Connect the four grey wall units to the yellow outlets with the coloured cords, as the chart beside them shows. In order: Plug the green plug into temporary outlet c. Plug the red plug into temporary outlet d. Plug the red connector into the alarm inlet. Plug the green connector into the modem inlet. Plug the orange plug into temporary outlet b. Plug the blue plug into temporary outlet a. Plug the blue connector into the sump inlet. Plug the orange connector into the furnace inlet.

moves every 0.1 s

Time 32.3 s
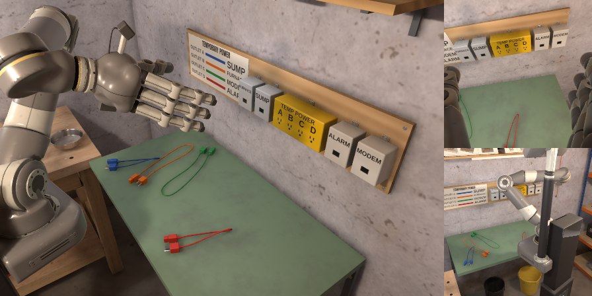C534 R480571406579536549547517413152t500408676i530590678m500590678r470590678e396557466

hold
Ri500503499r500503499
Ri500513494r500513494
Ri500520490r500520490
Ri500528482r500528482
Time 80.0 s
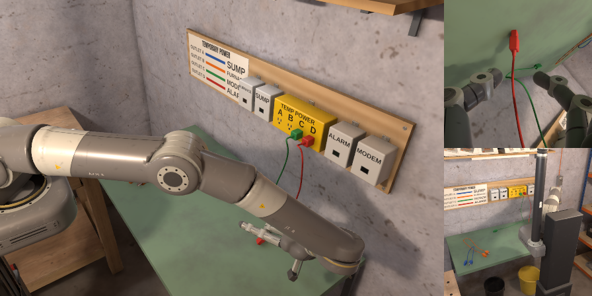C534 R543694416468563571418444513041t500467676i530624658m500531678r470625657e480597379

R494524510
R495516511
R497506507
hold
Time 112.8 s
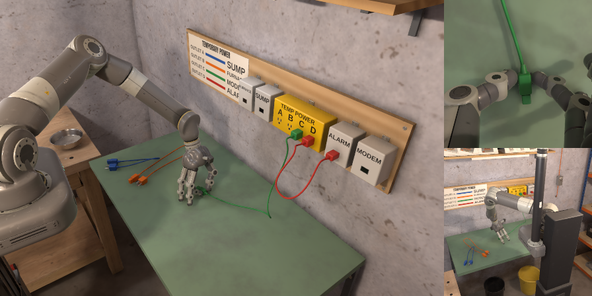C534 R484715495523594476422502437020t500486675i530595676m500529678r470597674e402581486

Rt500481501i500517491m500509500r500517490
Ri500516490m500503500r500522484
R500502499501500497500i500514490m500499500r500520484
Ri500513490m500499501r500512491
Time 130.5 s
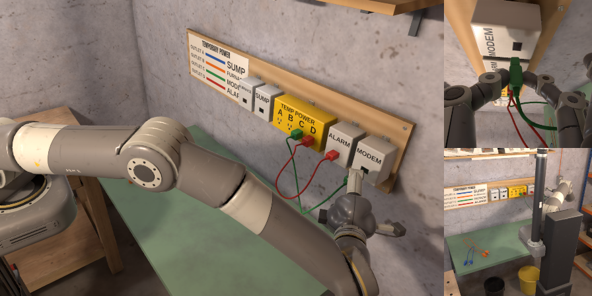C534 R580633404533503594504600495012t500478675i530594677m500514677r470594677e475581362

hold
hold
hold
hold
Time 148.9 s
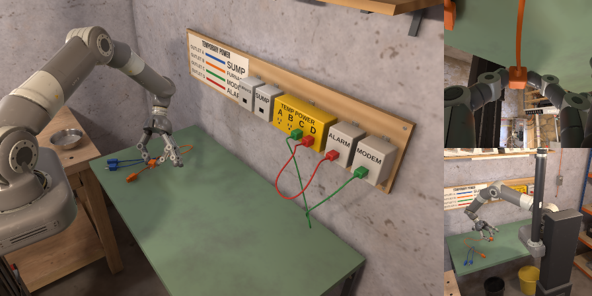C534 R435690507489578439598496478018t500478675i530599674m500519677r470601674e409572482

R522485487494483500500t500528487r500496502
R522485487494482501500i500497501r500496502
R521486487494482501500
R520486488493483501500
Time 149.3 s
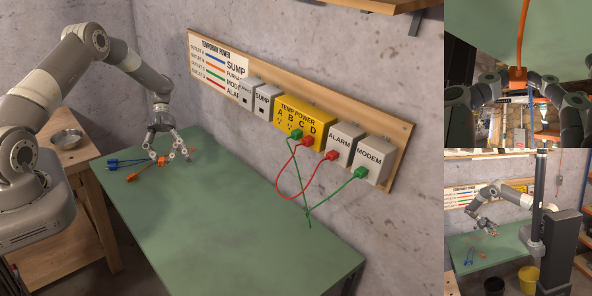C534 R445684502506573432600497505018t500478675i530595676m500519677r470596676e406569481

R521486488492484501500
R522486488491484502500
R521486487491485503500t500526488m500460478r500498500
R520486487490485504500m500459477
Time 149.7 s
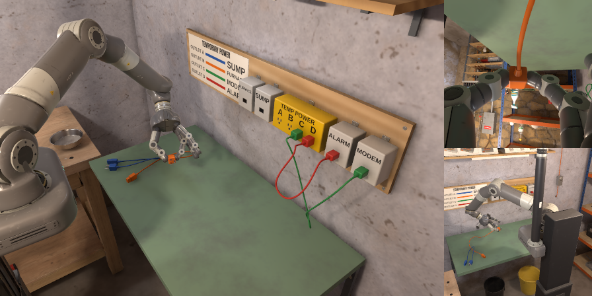C534 R455677496520565427596503529018t500478675i530594676m500519677r470595676e405568481

R521486488490485504500i500499500m500460478
R521487488490485503500t500521491i500498501m500467483r500499501
R519488488490486503500t500524490i500499500m500463481
R511492493494492502500t500527488m500459477r500501500
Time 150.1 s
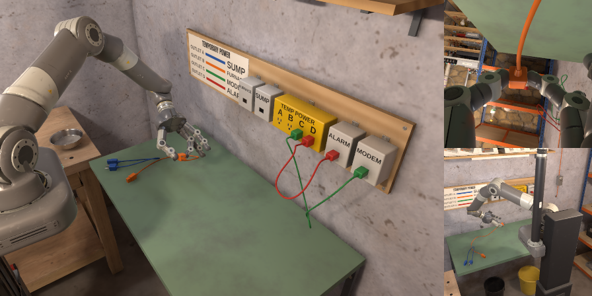C534 R464671491534555424587514548018t500478675i530593677m500519677r470594677e403566481

R503497498498497500500t500528487i500501500m500457475
Rt500526488i500501500m500460478r500500499
Rt500521492i500498501m500467484r500497501
Rt500515494i500494502m500475489r500494502
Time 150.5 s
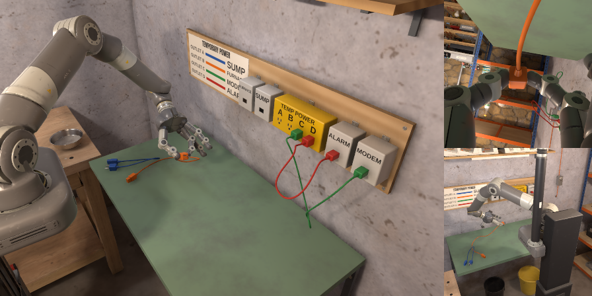C534 R465670490536554424585515550018t500478675i530594677m500519677r470593677e403566481

Rt500512496i500496501m500480492r500497501
R500500499i500500501r500501500
Ri500503499
R500500499
Ri500502499r500502499
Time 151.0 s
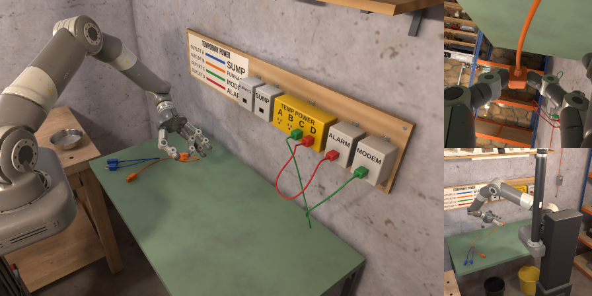C534 R465671490536554424585515550019t500477675i530593677m500520678r470593677e403566481

hold
hold
R509494494496494502500
R518488489491488503500
R521486487490486504500t500514495i500501500m500477491
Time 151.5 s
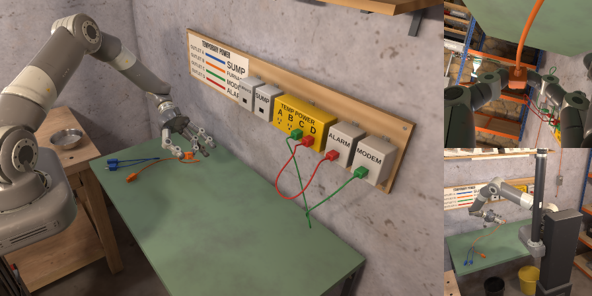C534 R470667487543549424578522558019t500477675i530594677m500520678r470594676e402565481

R520486487489486504500t500517493m500473488r500501500
R520486488488487504500t500514495i500499500m500477491r500499500
R520486488487488505500t500517493i500499500m500473488r500499500
R521487488487488505500t500513496i500499500m500479492
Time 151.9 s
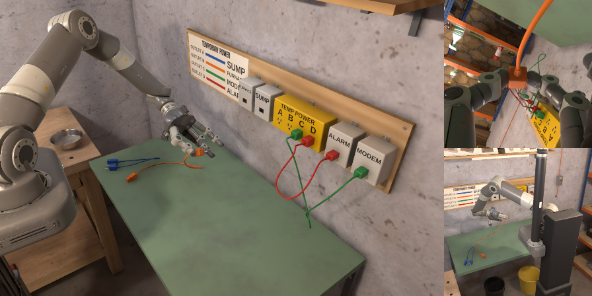C534 R480661482554539425564539566019t500478675i530593677m500520678r470593677e401562480

R520487488487489505500t500516494m500475489
R520487488487489504500t500519492i500501500m500470486r500501500
R520487487487489504500t500522491m500466483
R520487487487489505500t500519492m500470486
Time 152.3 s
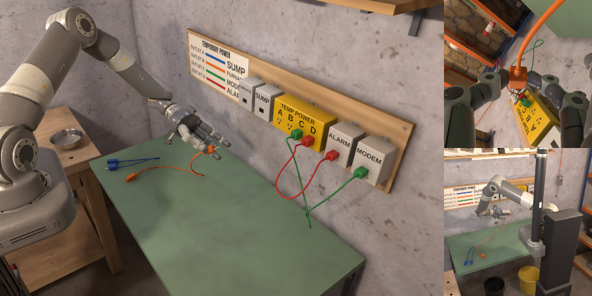C534 R489655476564529429549556567018t500478675i530594677m500520678r470594676e400561479

R520486487486489505500t500521491m500466483
R520487487486489505500t500524489m500462480
R520487487487489505500t500527488m500458477
R520487487487489505500t500528487m500457475
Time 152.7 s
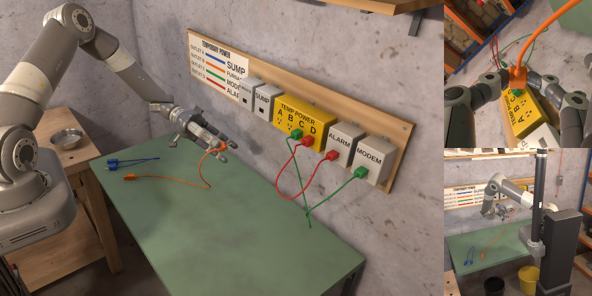C534 R498649471573520435533573560018t500478675i530594677m500519677r470594676e400558478

R519488487486490505500
R519490487485491505500
R520491488485491505500t500525489m500460479
R520490488485491504500t500522491i500499500m500464482
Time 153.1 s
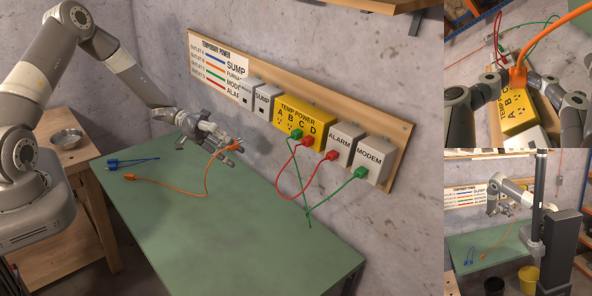C534 R507644466581512442519587545018t500478675i530594677m500519678r470594676e400556477

R520490487485491504500t500525489m500460479
R519491487485492505500t500528487m500457475
R520491488485492505500t500525488m500460478
R520490488485491505500t500528487i500501500m500457475e506497497
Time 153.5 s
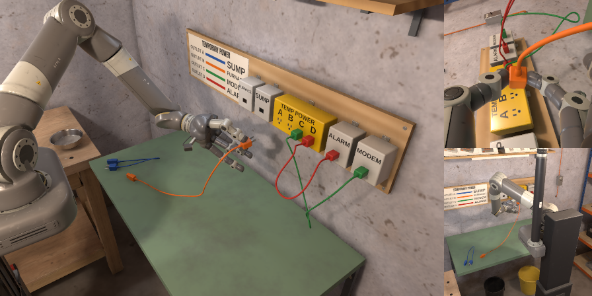C534 R517640461587506451508596526018t500478675i530593677m500520677r470594676e401556477

R520491487485491505500
R523490488485492504500
R525489492485492504500t500523490i500498500m500463481r500499501
R530489502489493504500t500518493i500497501m500470486r500497501
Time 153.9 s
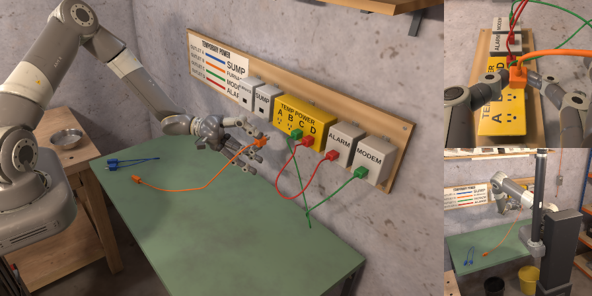C534 R527635457592502461500600504018t500478675i530593677m500520678r470594677e404555476

R533490510493496503500t500519492i500498500m500468485r500498501
R528492513496498501500t500522490i500501500m500464481r500499500
R519496512t500525488m500460478r500502499
R509497507t500528487i500502499m500456475
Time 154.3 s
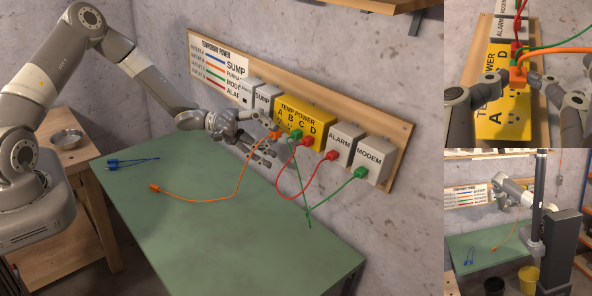C534 R538633462593501463498600499018t500478675i530593677m500520677r470593677e409557476

Rt500526488m500459477
Rt500520491i500497501m500466483r500498501
R500500500t500515495i500495502m500474489r500495502
Rt500511496i500497501m500479492r500497501
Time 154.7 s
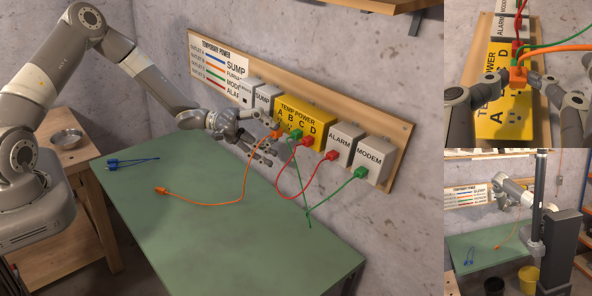C534 R538632462593501463498600499019t500478675i530590678m500520678r470591678e409558476

Ri500501500r500500499
Rm500479491r500503499
R501500500
R502500502i500502499r500503499
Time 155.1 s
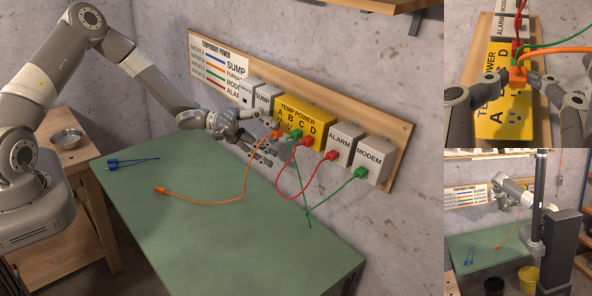C534 R538632463593501463498600499019t500478675i530593677m500520678r470593677e409558476

R503500503
R504500503501499501500
R504499503
R503499502
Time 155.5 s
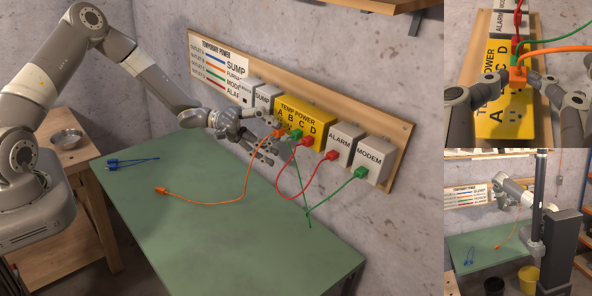C534 R540632464593503464497600500019t500478675i530594677m500520678r470594676e410557475

R503500503
R504500503500499501500
R504500503
R504499502
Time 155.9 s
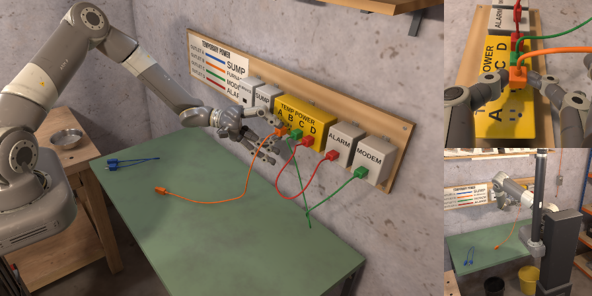C534 R542632465594503465496600500019t500478675i530594676m500520678r470594676e411558475

R504500503
R504500504
R504500503
R504500502
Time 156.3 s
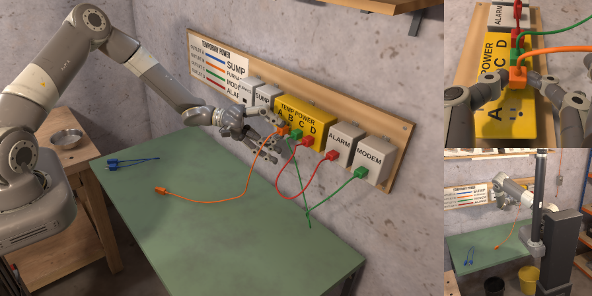C534 R543632467594503465496600500019t500477675i530594676m500520678r470594676e412558475

R505500503
R506500503t500514495i500501500m500477490
R506499503
R506499504t500517493m500472487r500501500
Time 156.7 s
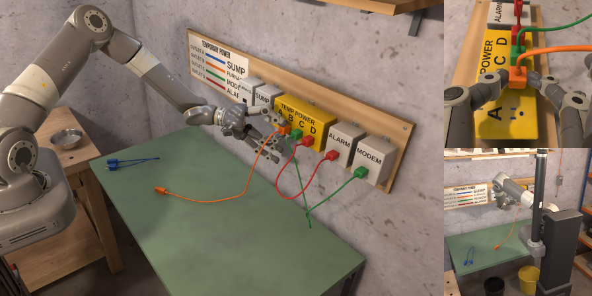C534 R545632468594503465496600500019t500478675i530595676m500520678r470594676e413559475

R507500504t500520492m500468485
R508500504t500523490m500464481
R509500504t500525488m500460478
R510499505t500528487m500457475
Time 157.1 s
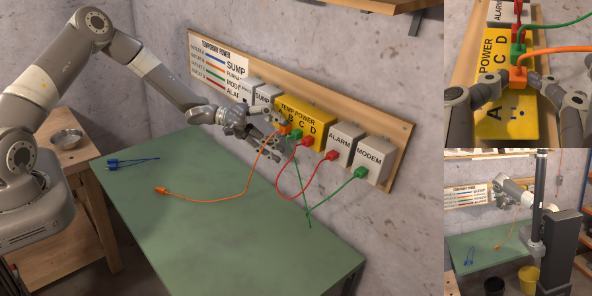C534 R546632468593503464496600500018t500479674i530595676m500520677r470595676e414560475

R511499506
R511500506
R511500506
R513499506
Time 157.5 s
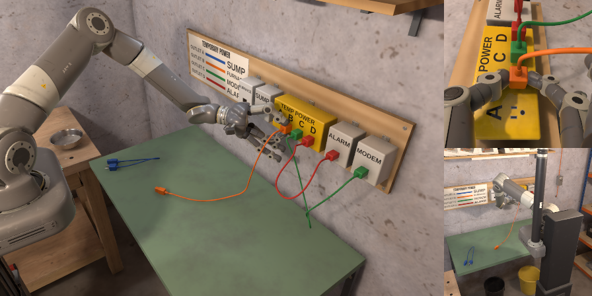C534 R547632469593503464496600500018t500479674i530595676m500520677r470595676e415561475

R503502501500500500500
R503501500
hold
R504500501500499500500
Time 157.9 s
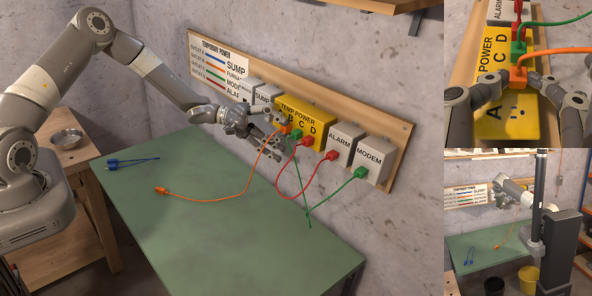C534 R547632469593503464496600500018t500479674i530595676m500520677r470595676e415561475

hold
hold
R501500499
R498500498
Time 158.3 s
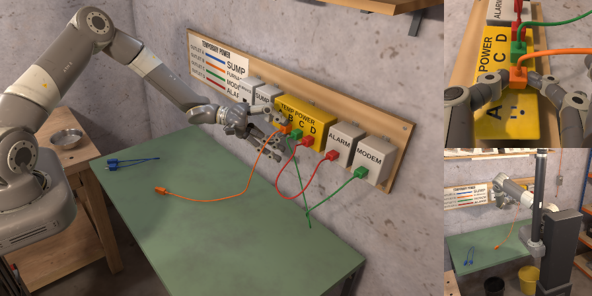C534 R546632469593503465496600500018t500479674i530595676m500520677r470595676e414560475

R498500497t500525488i500499500m500460478r500499500
Rt500526488m500459477
Rt500528487m500457476
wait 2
R499500498500499500500t500514494m500476490
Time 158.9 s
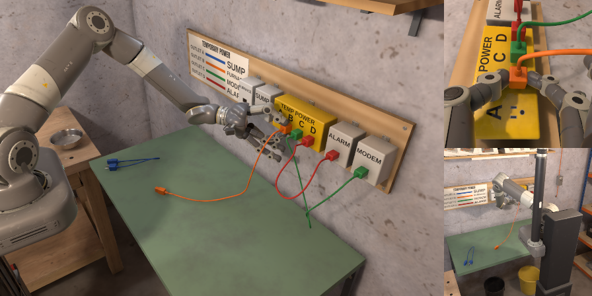C534 R546632469594503465496600500018t500479674i530594676m500520677r470594676e414560475

R500500499t500499500m500499500
Rt500498500m500501500
R499500499t500498500m500502500
R495500500t500497500m500503500
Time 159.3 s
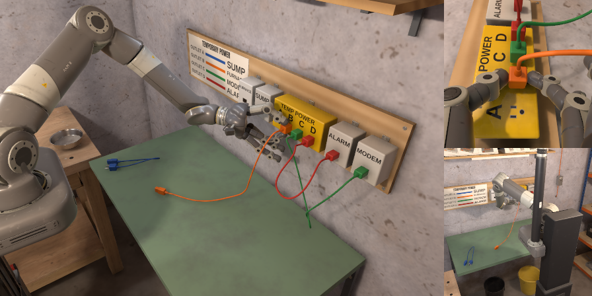C534 R546632469594503466496600500024t500475675i530594676m500522678r470594676e414560475

R488500501t500495500i500509496m500505500r500509496
R478499504t500494501i500519490m500506500r500519490
R469500507500501500500t500496501i500520489m500504500r500520489
R459502510501503502500i500517489r500518488
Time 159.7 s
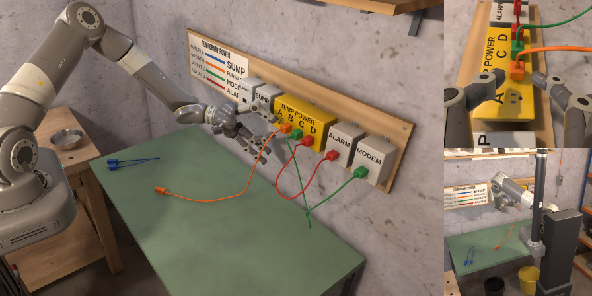C534 R535633471594504465496600500034t500470676i530612667m500528678r470612667e408557476

R453505513503505505500i500513490r500514490
R453509516505508508500i500510492r500510492
R457513518507511510500i500507494
R461516520508512511500r500503497
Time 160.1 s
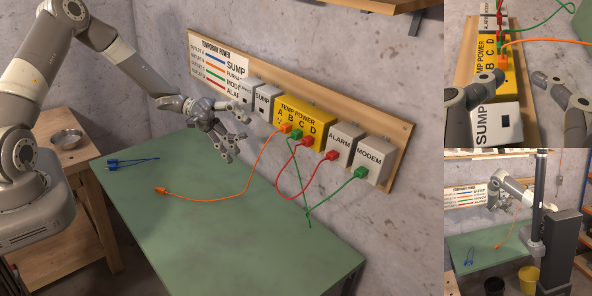C534 R515637478587519455484598510034t500470676i530624658m500528678r470623658e400550474

R462517520508512512500
R462516520508512512500i500502498
R463516519508512512500
R463517519509512513500
